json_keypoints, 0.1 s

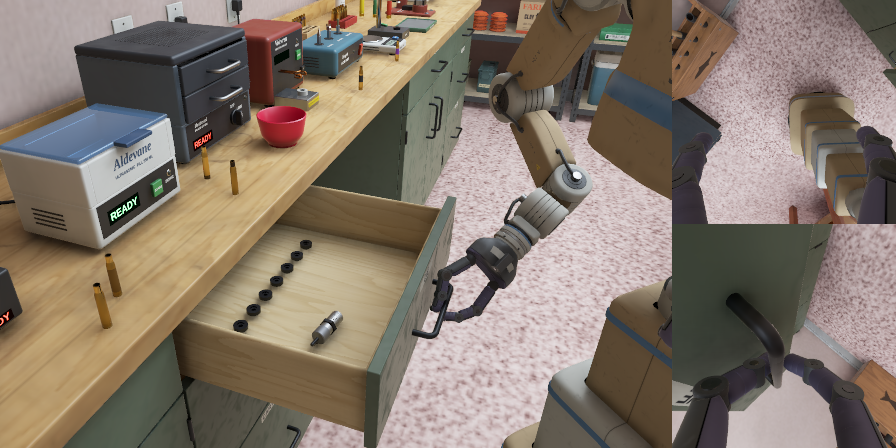R 261 -246 42, 84 13 -52, -51 51 -70, 4, tips 0 -14 147, 0 7 146. L 454 279 437, 0 0 -100, 0 -100 0, 126, tips 0 75 146, 0 -74 147. Camera 717 340 637, -35 -79 -51, -91 40 0
{"right": {"points": [160.1, -261.6, 105.2, 267.4, -252.2, 50.8, 255.1, -240.0, 34.1], "thumb": [0.0, -13.6, 147.2], "index": [0.0, 7.0, 146.3]}, "left": {"points": [453.8, 279.0, 556.6, 453.5, 206.2, 436.5, 453.5, 352.3, 436.7], "thumb": [0.0, 74.6, 146.0], "index": [0.0, -74.0, 146.6]}}

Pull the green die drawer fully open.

{"right": {"points": [135.9, -238.7, 104.5, 242.2, -226.9, 49.1, 232.0, -216.7, 35.3], "thumb": [0.0, 9.4, 135.2], "index": [0.0, -16.0, 131.3]}, "left": {"points": [453.4, 279.4, 556.6, 453.3, 206.4, 436.6, 453.3, 352.5, 436.7]}}
